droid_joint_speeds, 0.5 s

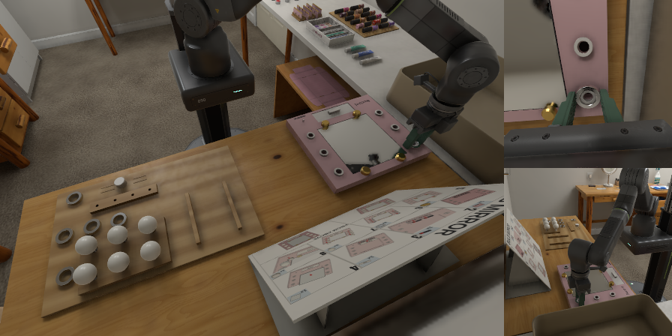R joints -45 69 46 0 65 44, 595 443 42, 0 0 -100, -2 100 0, 36. Torso joints 464. Base. Camera 858 -136 553, -56 19 -81, 36 93 -3

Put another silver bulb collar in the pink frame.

[0.00, -0.03, 0.00, 0.00, 0.03, 0.00, 0.56, 0.000, 0.000, 0.000, 0.000]
